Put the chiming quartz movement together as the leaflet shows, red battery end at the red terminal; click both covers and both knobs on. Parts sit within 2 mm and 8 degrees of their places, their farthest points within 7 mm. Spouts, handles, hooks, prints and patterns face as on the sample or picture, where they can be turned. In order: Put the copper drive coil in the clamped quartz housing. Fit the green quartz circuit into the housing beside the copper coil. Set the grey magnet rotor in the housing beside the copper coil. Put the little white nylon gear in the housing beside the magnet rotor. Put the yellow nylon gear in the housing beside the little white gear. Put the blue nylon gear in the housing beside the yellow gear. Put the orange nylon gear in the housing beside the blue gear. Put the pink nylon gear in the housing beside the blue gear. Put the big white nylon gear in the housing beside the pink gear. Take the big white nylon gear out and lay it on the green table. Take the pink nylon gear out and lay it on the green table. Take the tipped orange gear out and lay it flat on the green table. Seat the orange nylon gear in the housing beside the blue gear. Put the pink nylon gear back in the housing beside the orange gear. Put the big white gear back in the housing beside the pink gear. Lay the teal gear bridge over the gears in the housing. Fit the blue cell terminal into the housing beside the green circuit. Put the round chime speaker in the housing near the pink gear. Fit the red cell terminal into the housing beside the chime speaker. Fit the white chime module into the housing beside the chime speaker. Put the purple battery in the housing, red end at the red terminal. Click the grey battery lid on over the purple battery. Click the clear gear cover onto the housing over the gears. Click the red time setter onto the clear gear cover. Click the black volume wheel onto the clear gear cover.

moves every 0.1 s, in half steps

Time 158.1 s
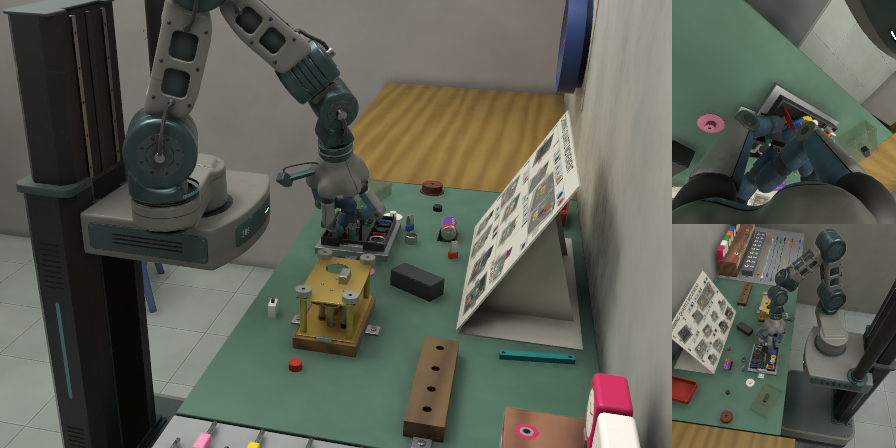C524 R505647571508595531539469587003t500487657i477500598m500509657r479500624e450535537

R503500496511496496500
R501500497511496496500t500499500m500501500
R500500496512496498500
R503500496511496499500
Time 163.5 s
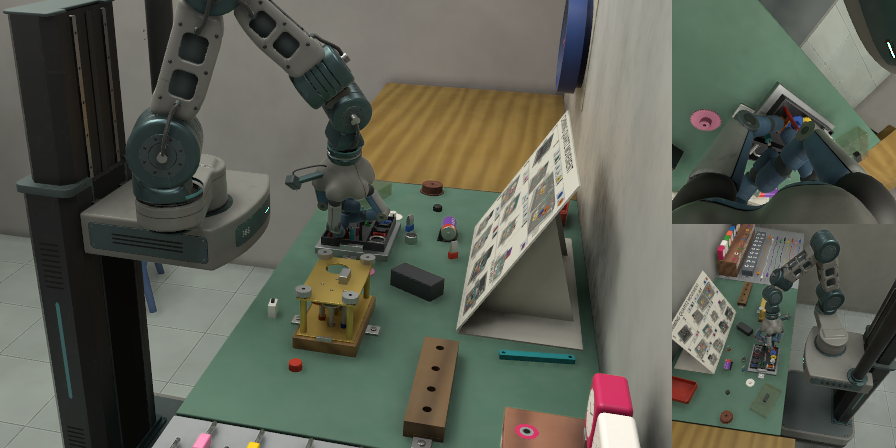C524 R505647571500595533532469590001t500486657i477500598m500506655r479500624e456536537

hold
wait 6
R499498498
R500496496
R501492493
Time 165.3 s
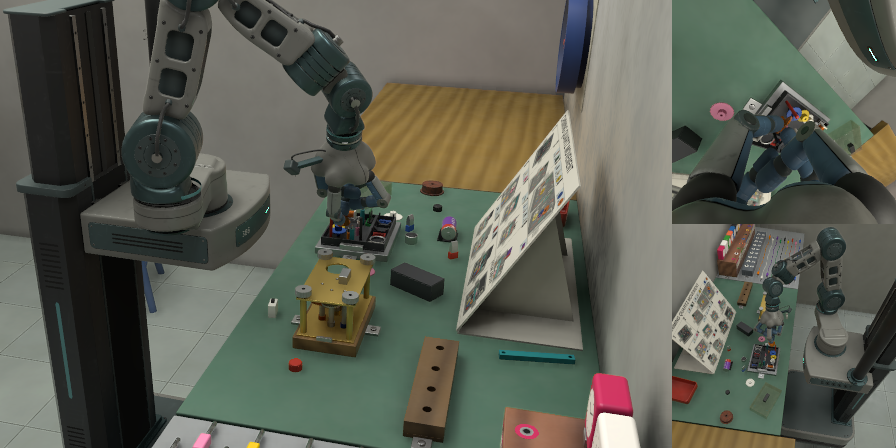C524 R505639567500595533532469590001t500486657i477500598m500506655r479500624e449534535

R495486475
R494492473498500501500
R495496475491500505500
R495498475483500507500
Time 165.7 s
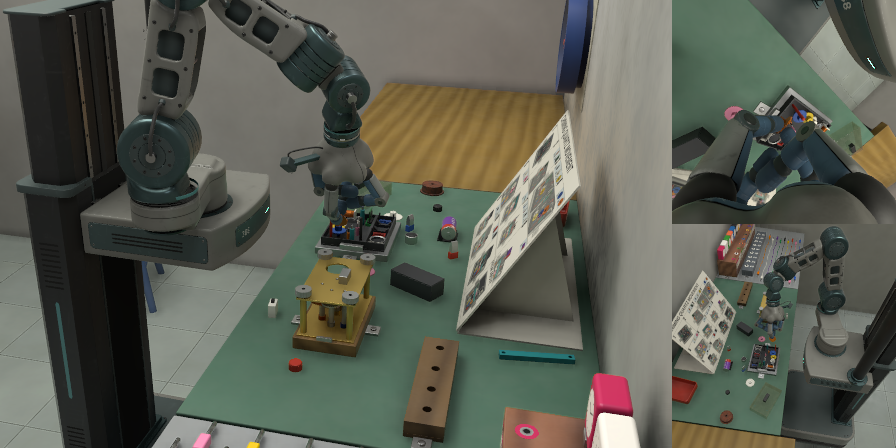C524 R503637561499595530533471590001t500486657i477500598m500506655r479500624e446534534

R495500475473502509500
R492502474467502511500
R492504474466502512500
R495508475466502512500
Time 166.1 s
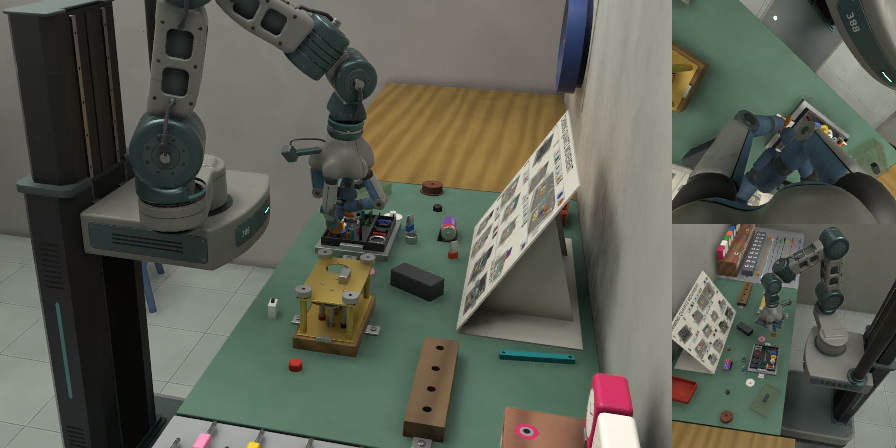C524 R502637555492599510535493593001t500486657i477500598m500506655r479500624e448534536

R496508477463502512500
R496510481463500512500
R496512481464500513500
R496512481464502513500e547514535
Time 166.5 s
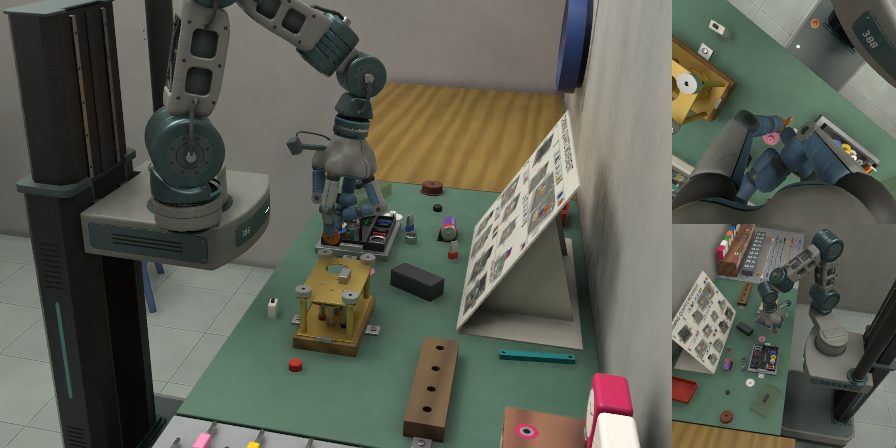C524 R501639550483598486535519592001t500486657i477500598m500506655r479500624e456534541

R496514481464502513500e552516540
R493516483464502513500
R498520485464500513500
R498522485466500512500
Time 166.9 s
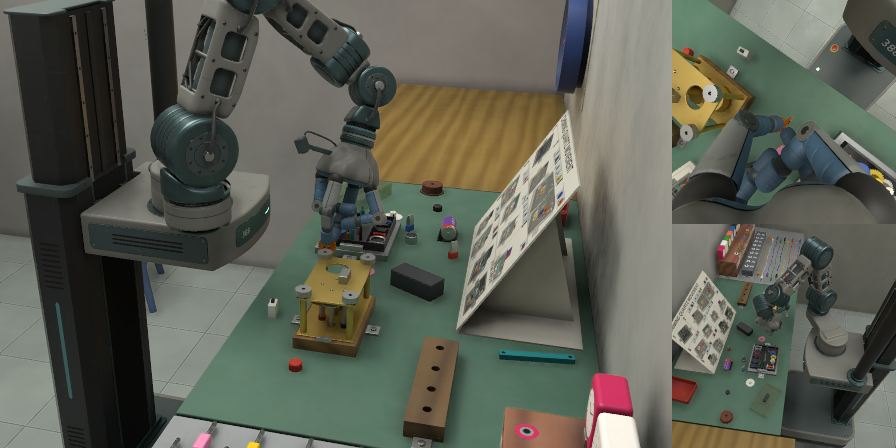C524 R500642546474589463533545583001t500486657i477500598m500506655r479500624e467538549

R497524486467502511500
R498528488467502511500
R497528490473500509500
R499526494481500506500m500499500
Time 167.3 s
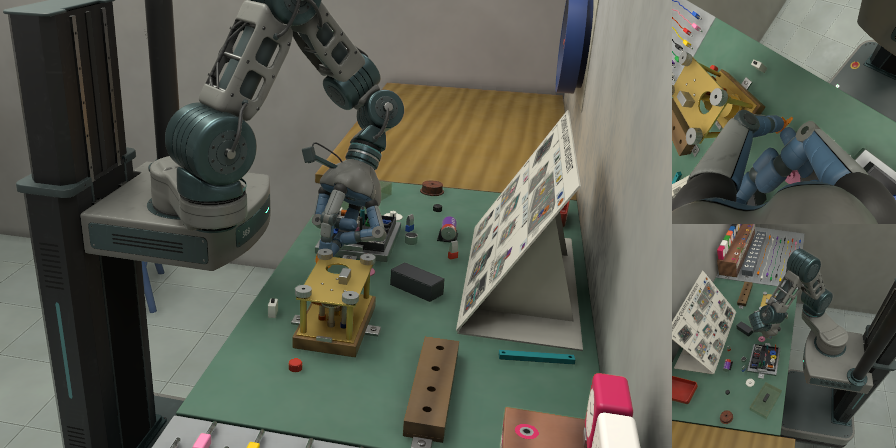C524 R499647542467576445530564571001t500486657i477500598m500506655r479500624e480543561

R499526494489500504500
R499526494
R498518497
Rm500498499
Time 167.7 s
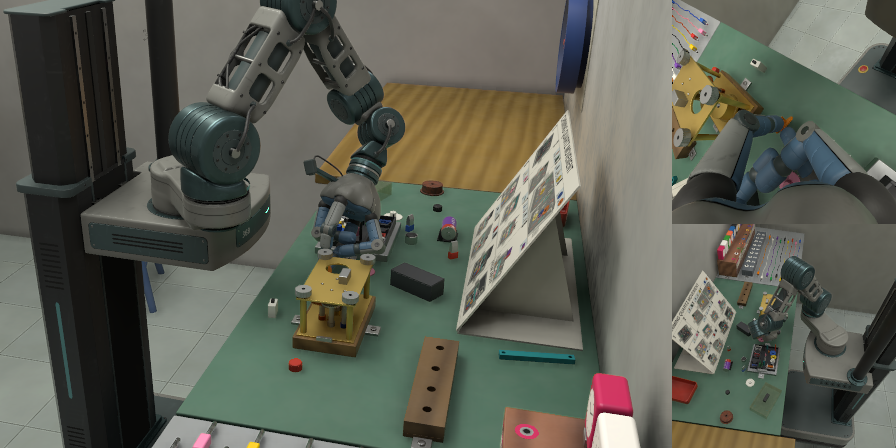C524 R499652541465572441528569567001t500486658i477500598m500506655r479500624e485547564

R500502500
hold
Rm500499499
hold
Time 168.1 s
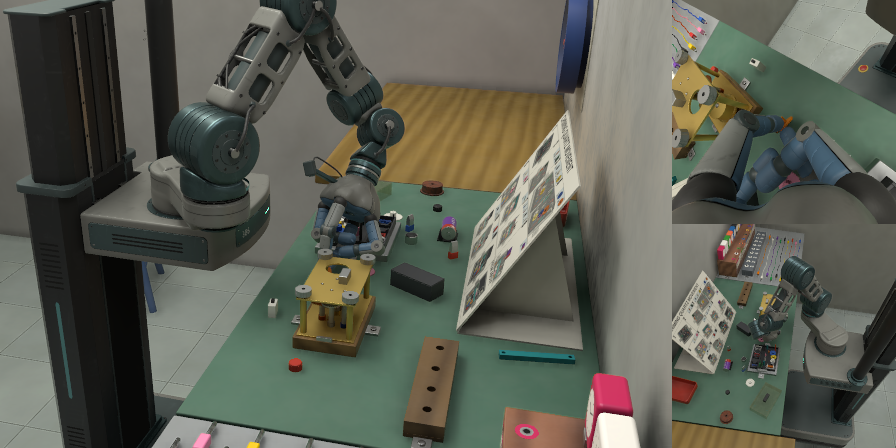C524 R499652541465573441529568567000t500486658i477500598m500505655r479500624e485547564

hold
R500502500t500501500m500500499
R500504500
R500506500
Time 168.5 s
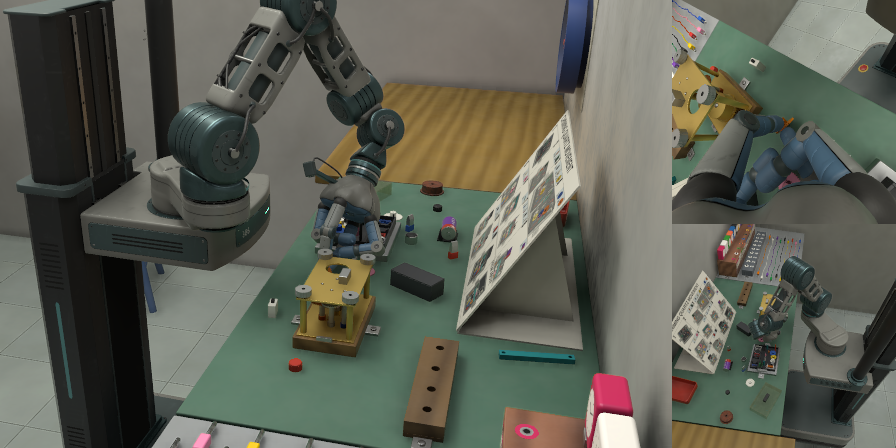C524 R499653541465573441529568567001t500486658i477500598m500506654r479500624e485547564

R500506500m500499500
R501504502
R502502503t500499500
R502502503
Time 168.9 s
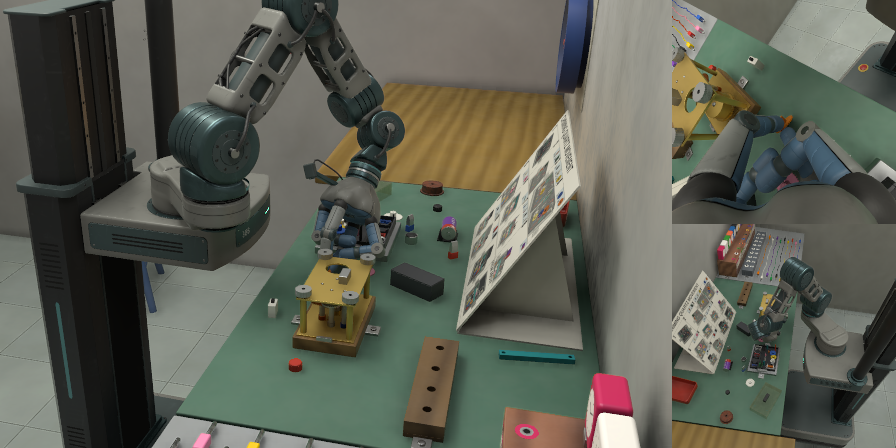C524 R499654541465573441528568567001t500486658i477500598m500506655r479500624e486548565

R501502502t500499500
R501502502
hold
Rt500501499
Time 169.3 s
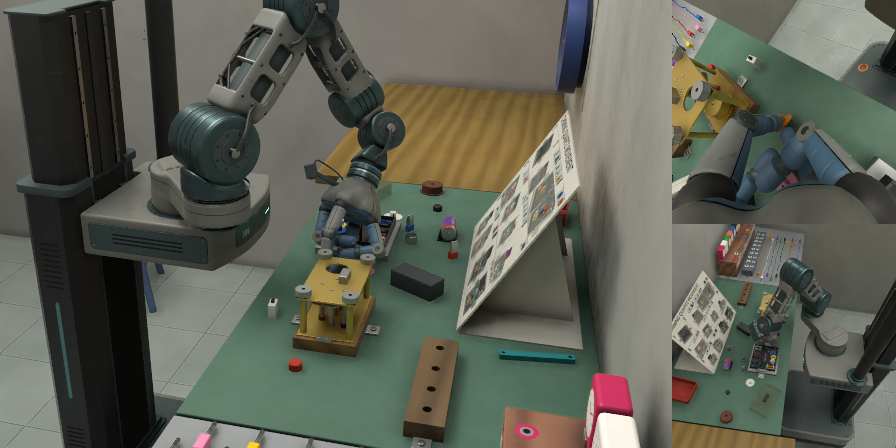C524 R499654542465573441528568567001t500485658i477500598m500505655r479500624e486548565

Rt500502499
Rt500503499
Rt500499500
hold
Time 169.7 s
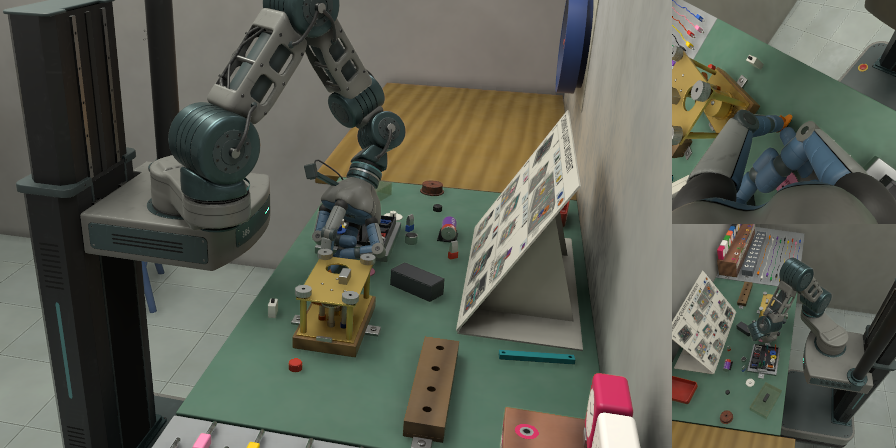C524 R499654542465573441528568567001t500486657i477500598m500506655r479500624e486548565

hold
Rt500499500
Rt500499500
Rt500499500
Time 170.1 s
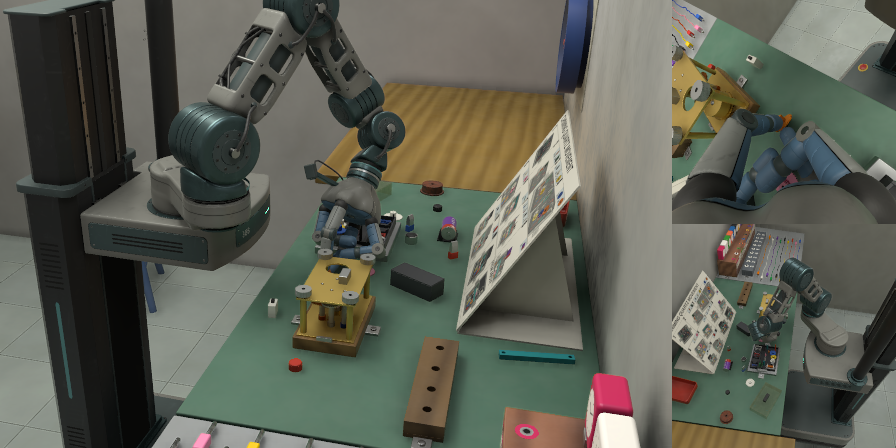C524 R499654542465573441528568567002t500484657i477500598m500505655r479500624e486548565

Rt500499500
Rt500498500
hold
hold
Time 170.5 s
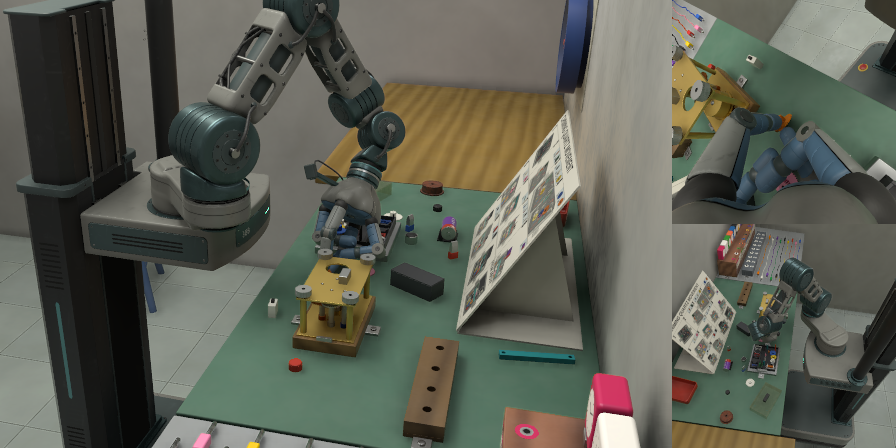C524 R499654542465573441529568567004t500482657i477500598m500505655r479500624e486548565

hold
R501502502
R502506503
R503508505
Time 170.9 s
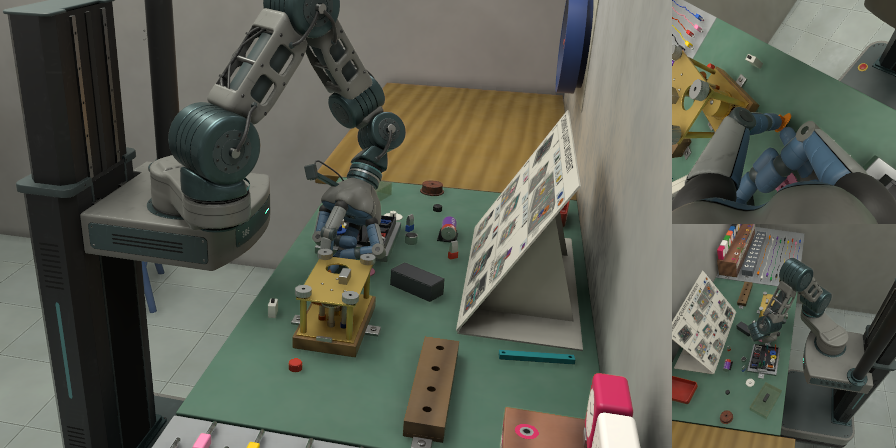C524 R499654542465573441528568567004t500482657i477500598m500505655r479500624e487549566

R501508506
R501506506t500501500
R503504505
R502504508t500501501
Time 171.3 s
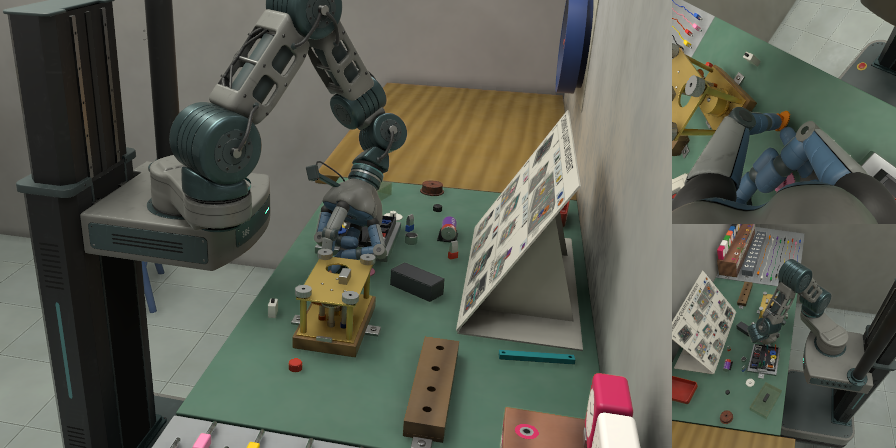C524 R500655543465573441529568567004t500482657i477500598m500506655r479500624e487549566

R504502511
R505498513
R507494517
R507486517t500500499
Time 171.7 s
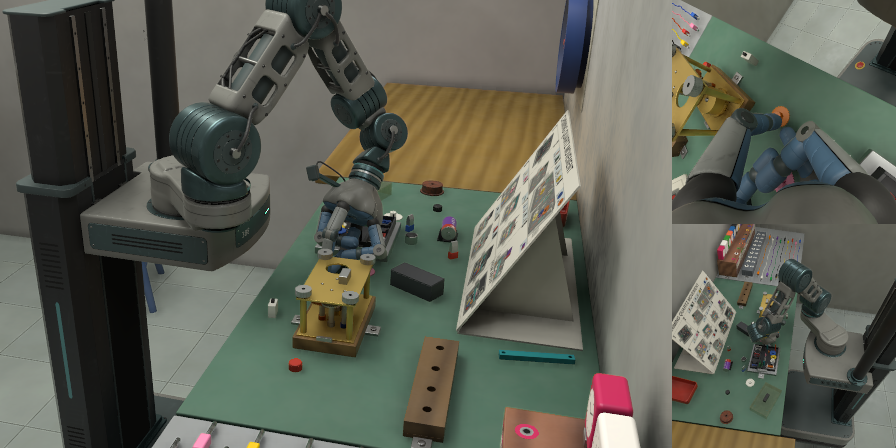C524 R500655544465573442530568567003t500483658i477500598m500505655r479500624e487549566

R507480517
R506476515
R502476508t500499500m500500501
R501482502m500501501
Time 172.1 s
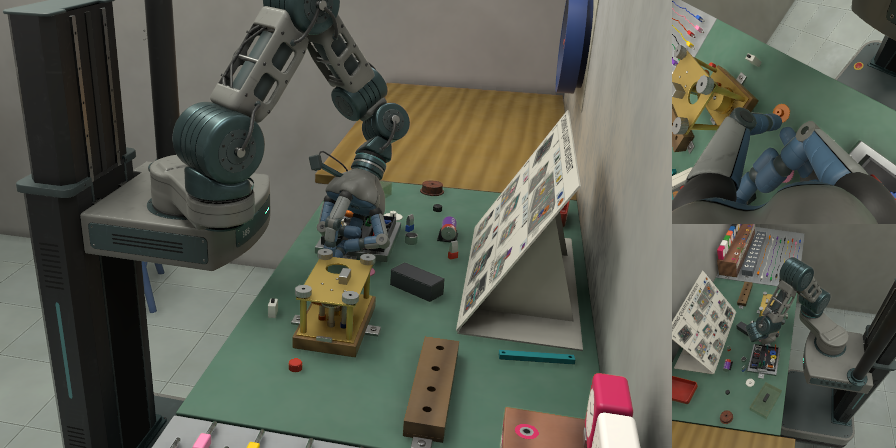C524 R501651546465573442529568568004t500483657i477500598m500505655r479500624e486547566

R500488500
hold
Rm500500499
R499500498
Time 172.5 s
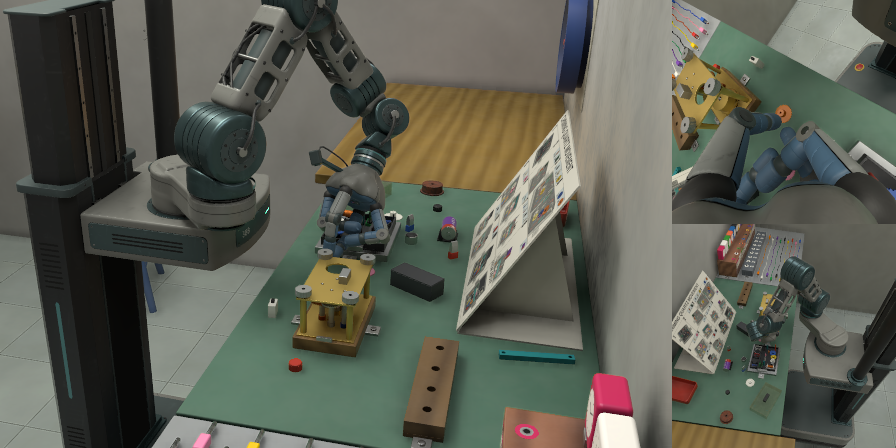C524 R501649546465573441529568567005t500482657i477500598m500506655r479500624e485546566

hold
R500500500
hold
hold
Rm500510503
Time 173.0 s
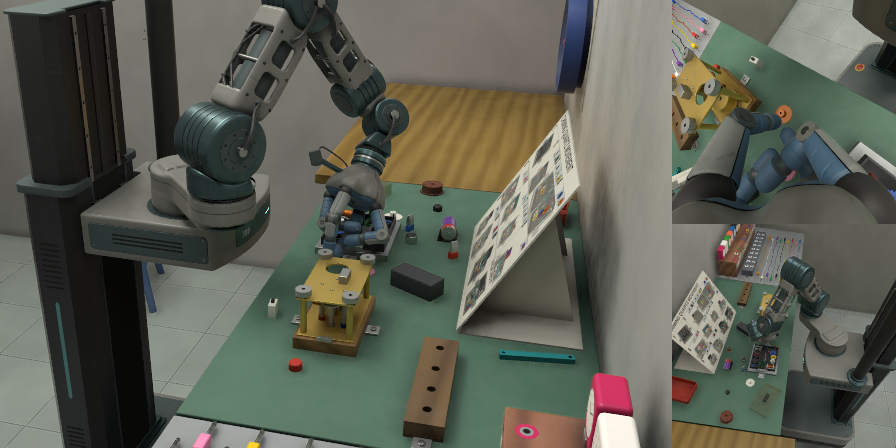C524 R501649546465573441529568567005t500482657i477500598m500506654r479500624e485546566

hold
Rm500510503
Rm500506501
hold
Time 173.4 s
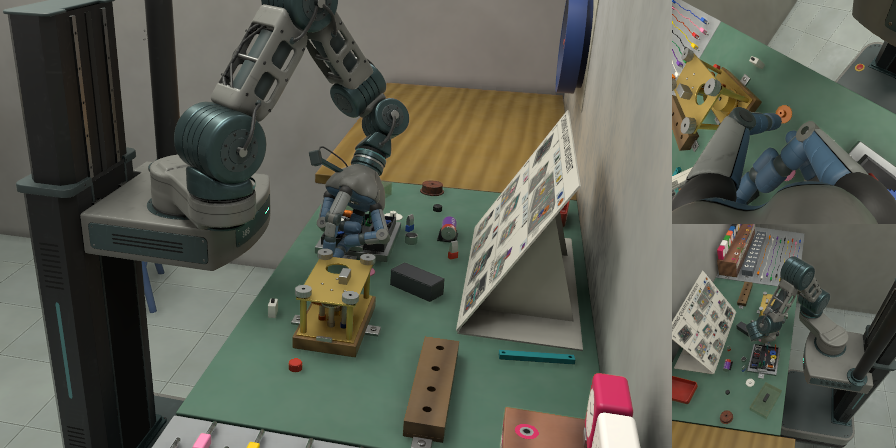C524 R501649546465573441529568567016t500482657i477500598m500517658r479500624e485546566

hold
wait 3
R496500493509500495500
R492498486517500490500
R488496475531502482500
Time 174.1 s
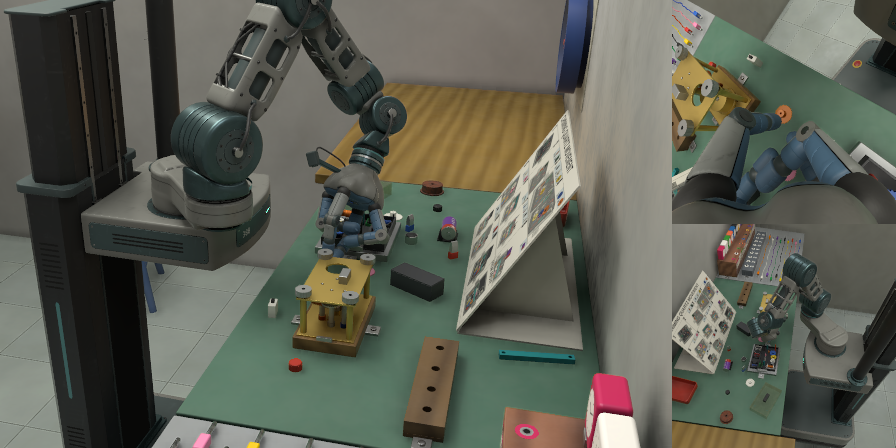C524 R500649545468577445531563571017t500482657i477500598m500518657r479500624e482544562

R486498471542502476500
R485498469551500472500
R483498470553500468500
R484498472550502470500
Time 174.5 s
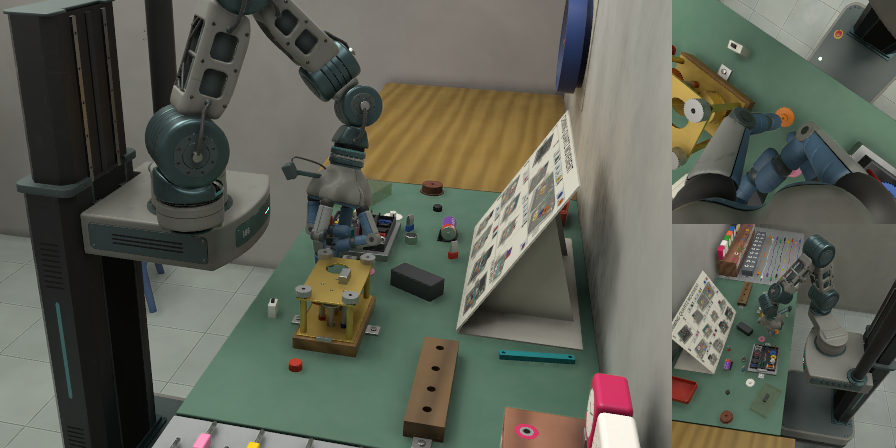C524 R498650540485595474540530587017t500482657i477500598m500518657r479500624e460536543

R486500476541502475500
R492504482531500482500
R494508490523500487500
R497508495512500493500
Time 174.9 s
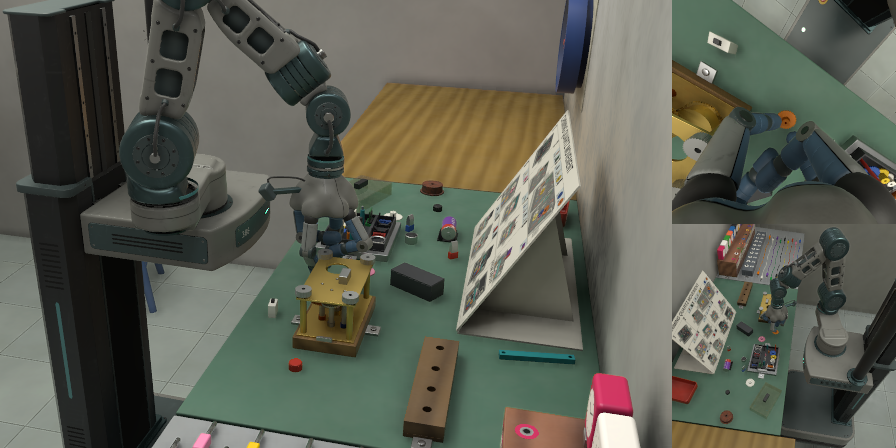C524 R496650537499600498543502590017t500482657i477500598m500518657r479500624e446534536

hold
hold
hold
hold
R499508503
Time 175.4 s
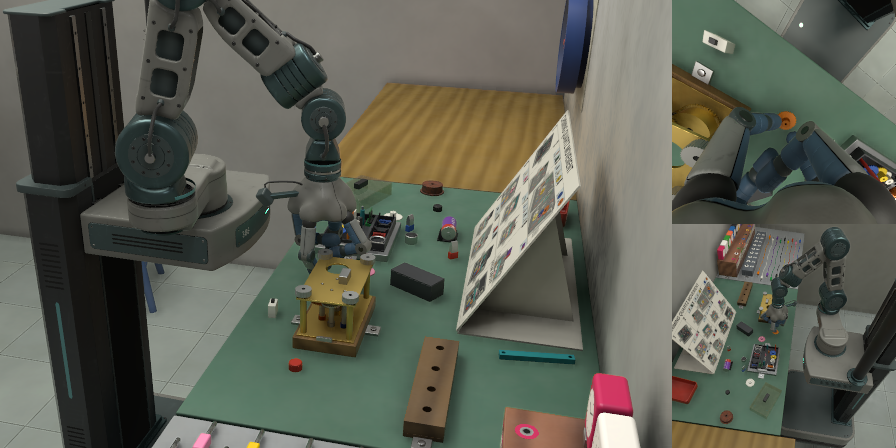C524 R496651536500600500543500590017t500482657i477500598m500518657r479500624e446534535

R500516504
R500520504
R499520503
R498514501
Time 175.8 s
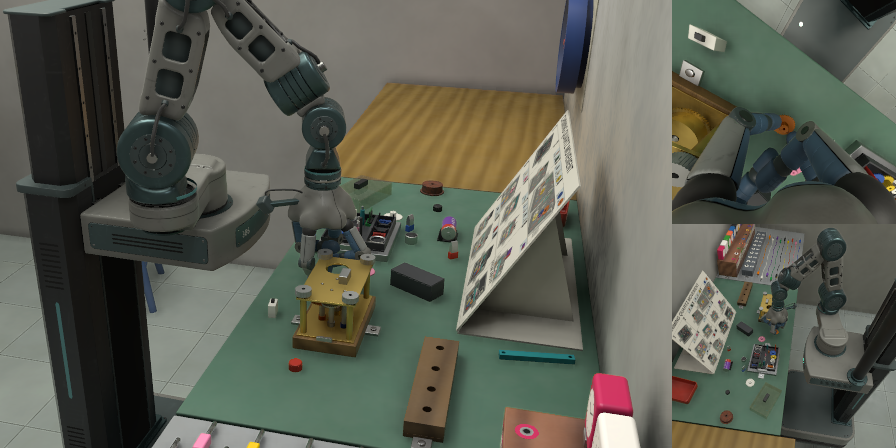C524 R496655537500600500543500590017t500482657i477500598m500518657r479500624e449535535

R500506500
hold
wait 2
Rt500504500m500496500
hold
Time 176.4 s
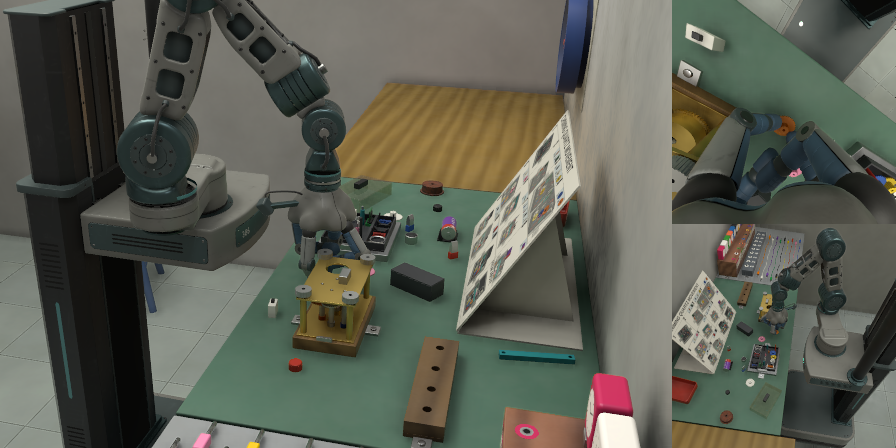C524 R496655537500600500543500590014t500484658i477500598m500516658r479500624e450535535

hold
Rm500498500
Rt500502500m500498500
Rt500503500m500496499
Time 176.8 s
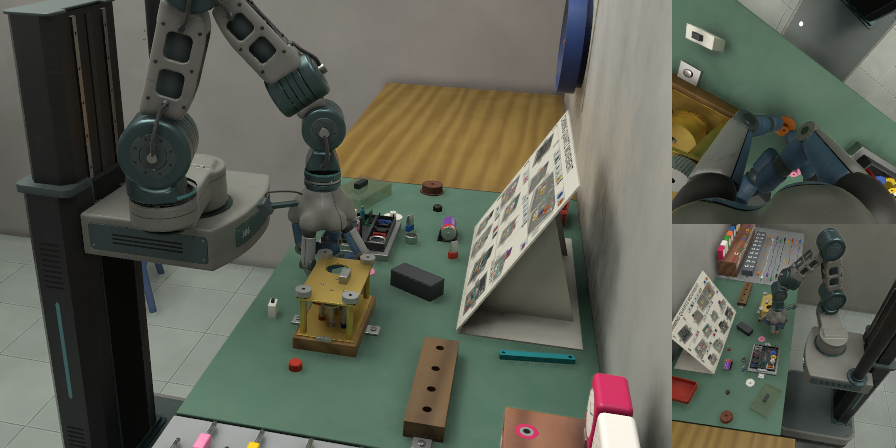C524 R496655537500600500543500590010t500486658i477500598m500515658r479500624e450535535

Rt500504499m500495499
Rm500494498
Rt500504497m500493497
Rt500505496m500492495
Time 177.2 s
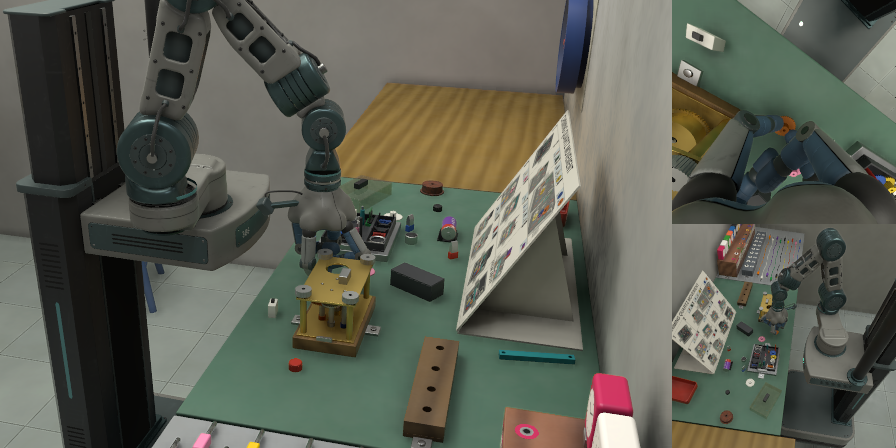C524 R496655537500600500543500590010t500486658i477500598m500515659r479500624e450535535

Rm500493495
hold
hold
R501486502
R503472510502500499500
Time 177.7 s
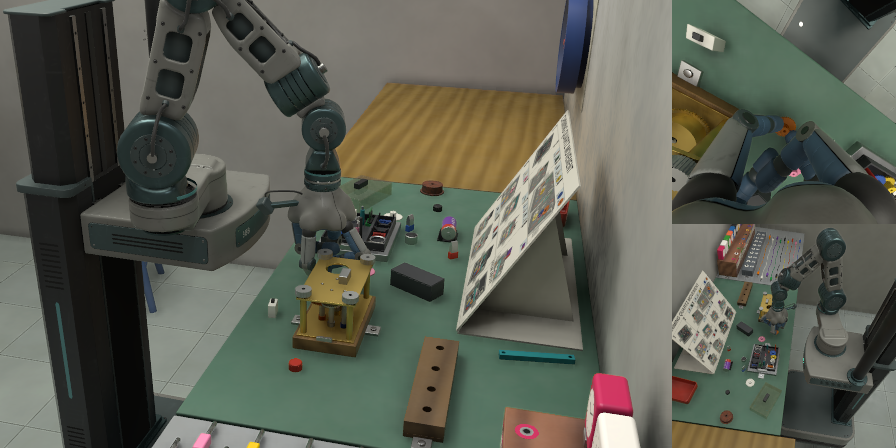C524 R496655537500600500543500590011t500486657i477500598m500516658r479500624e449535535

R509458532501502497500
R516452553500502496500
R524448576501500493500
R525450589502500492500e486500512
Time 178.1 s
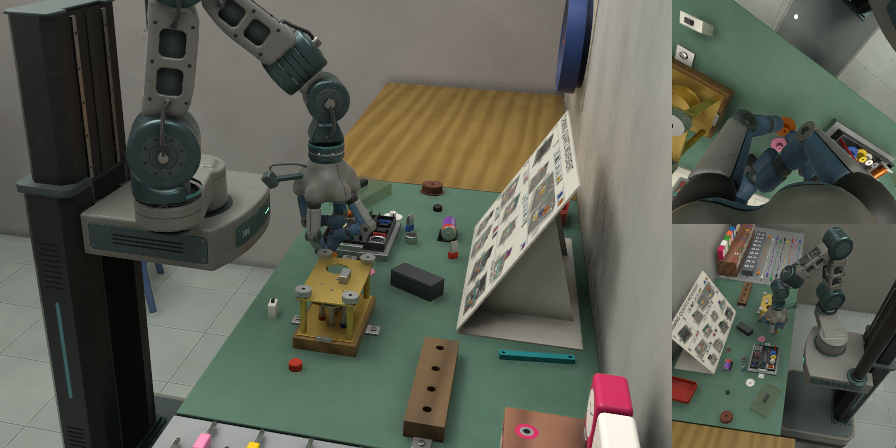C524 R499645547503600500543499590011t500486657i477500598m500516658r479500624e443533536

R527462597502502492500
R528478599501502493500
R531498588502500495500
R528514569502500495500
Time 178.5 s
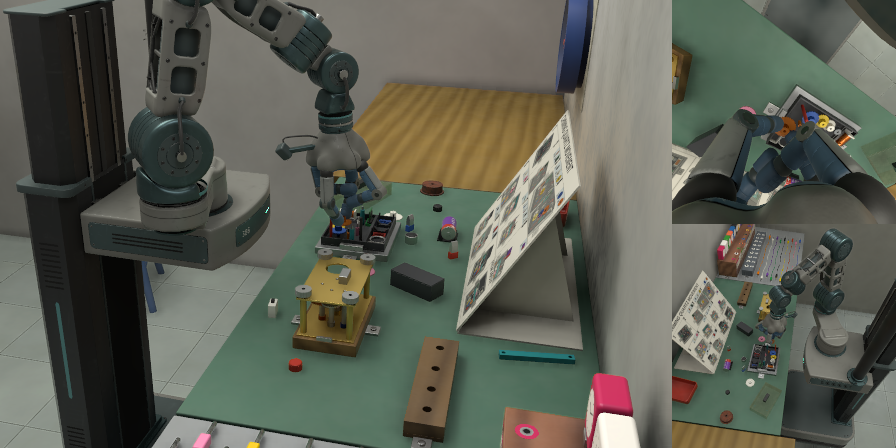C524 R505640567508600500544496590011t500486657i477500598m500516658r479500624e447534540

R516522544
R508522523
R504516507502500499500
hold
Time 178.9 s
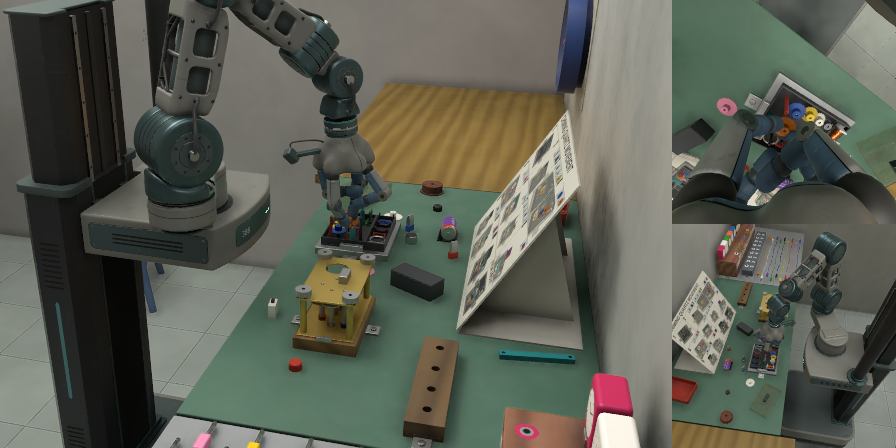C524 R508644573510599501544495590011t500486657i477500598m500516658r479500624e453535544

hold
R500500500
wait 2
R499502498501500497500
R499502498503500496500
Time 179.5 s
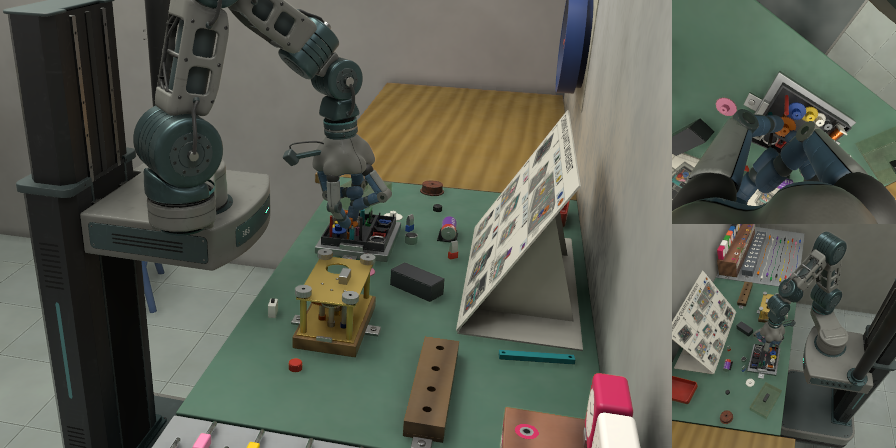C524 R508644573511599501544494590011t500486657i477500598m500516658r479500624e452535543

R499504498
R499508498
R500508500
R500506500
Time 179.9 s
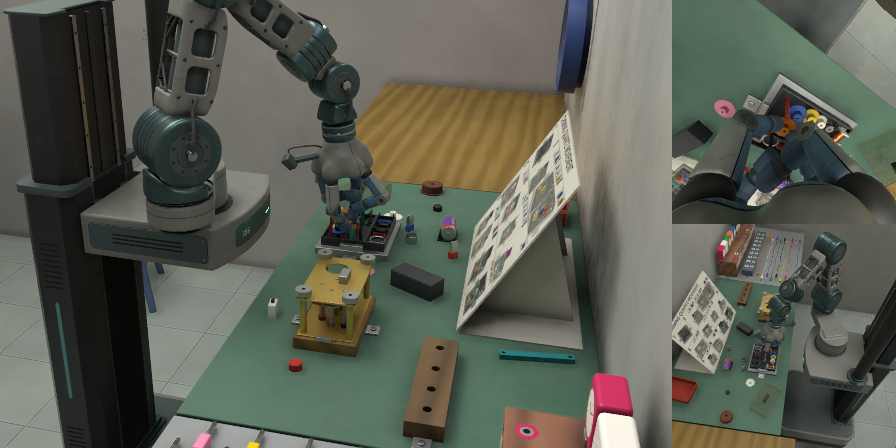C524 R508646573512599502544493590011t500486657i477500598m500516658r479500624e452535543

R500504500
R500504500
hold
R500502500
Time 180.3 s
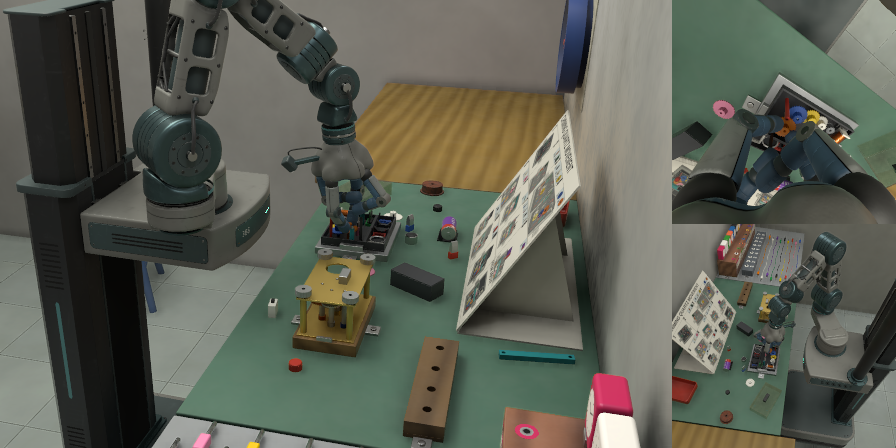C524 R508647573512599502544493590011t500486657i477500598m500516658r479500624e453535544

hold
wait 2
Rt500496500m500499500
Rt500494500m500499500
Rt500493500m500501500
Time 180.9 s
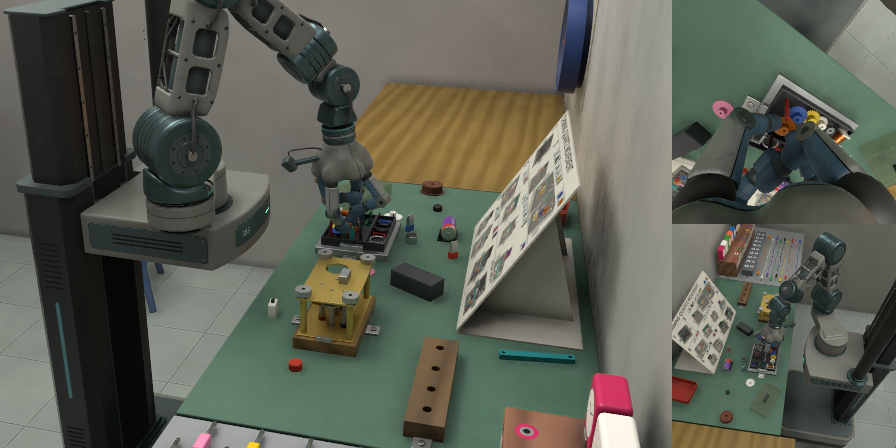C524 R508647573512599502544493590015t500482657i477500598m500515658r479500624e453535544

Rt500499500m500501500
Rt500503500
hold
Rt500501501m500501500
hold
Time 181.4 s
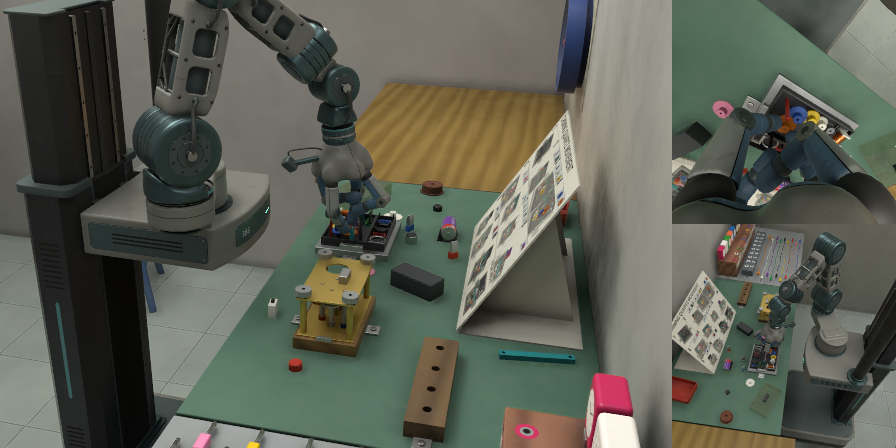C524 R508647573512599502544493590015t500483658i477500598m500517658r479500624e453535544

Rm500501500
Rm500501500
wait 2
R502484499500502500500
R500468496501508502500
R501456481499516503500
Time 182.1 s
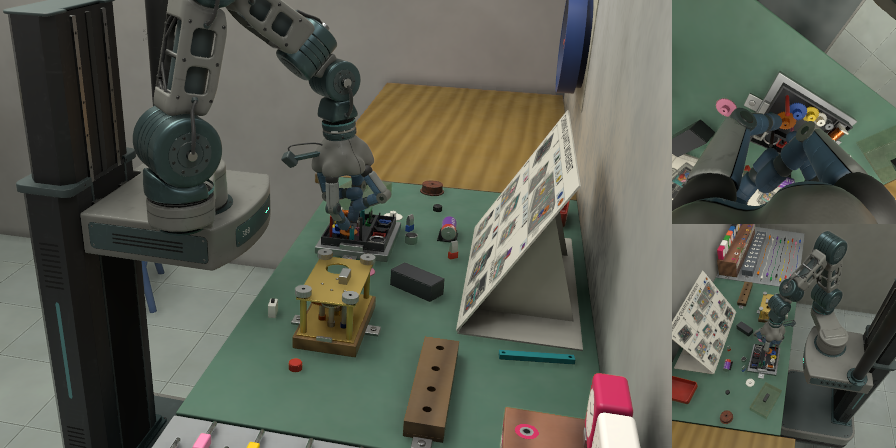C524 R508643573512599502546493588016t500483658i477500598m500518658r479500624e451534543

R502458462498524505500
R508472445499532507500
R515490432500540509500
R521514426500546509500
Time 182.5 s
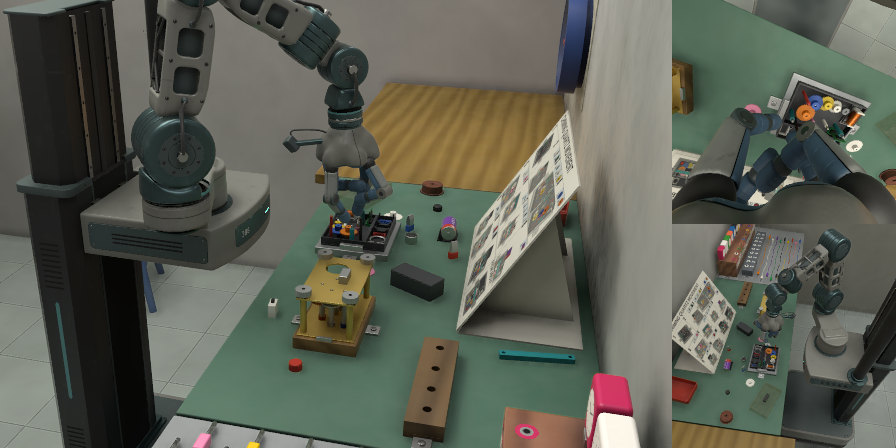C524 R509637562507600500565495576016t500483658i477500598m500518658r479500624e448534539

R525532426500548509500
R525546438502542508500
R522550453501534506500
R513546474500522504500e535520501
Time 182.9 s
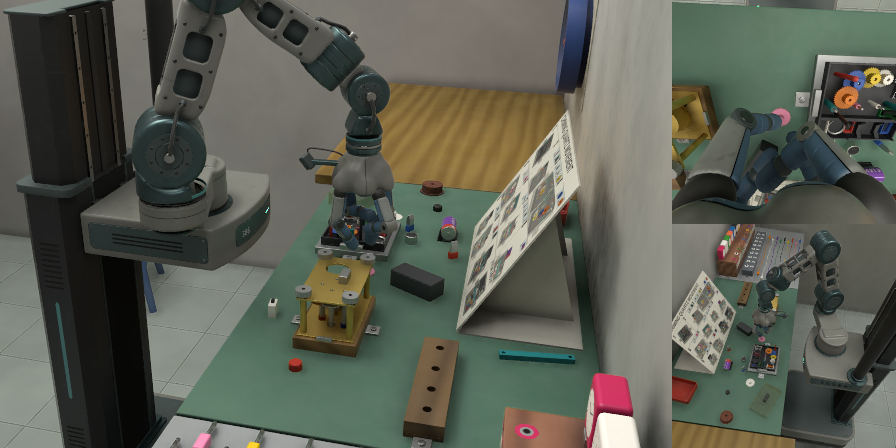C524 R514646549501600500585499553016t500483658i477500598m500518658r479500624e457536539

R508536489501512502500e526518501
R501520497
R502508499
hold
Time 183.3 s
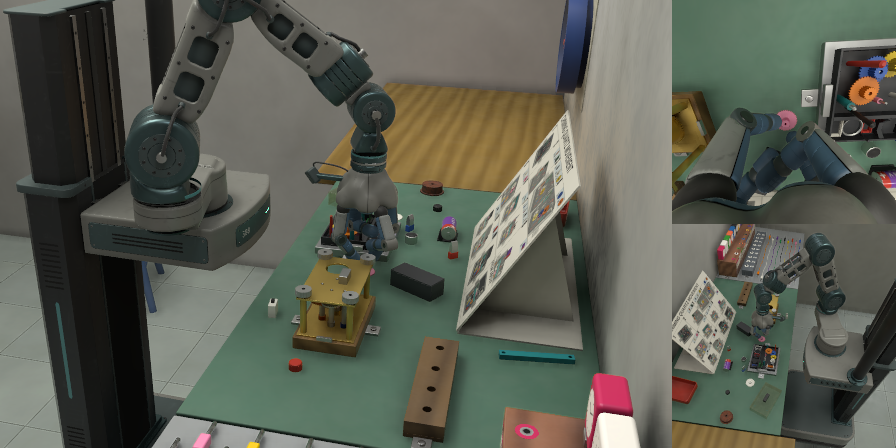C524 R515651548500600501588500548016t500483658i477500598m500518658r479500624e461539539

hold
R500500500
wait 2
Rt500497500m500502500
hold
Rt500498500m500502500
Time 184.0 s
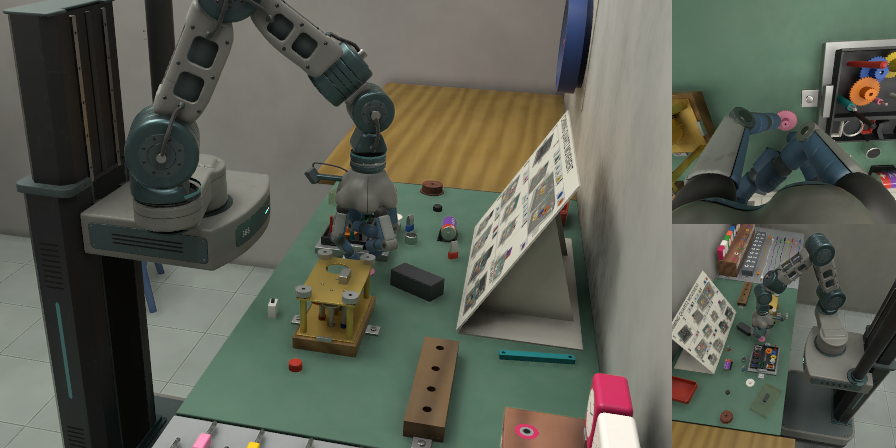C524 R515651548500600500587500549020t500480658i477500598m500519658r479500624e461539539

hold
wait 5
R501508502
R503516505
R502522503
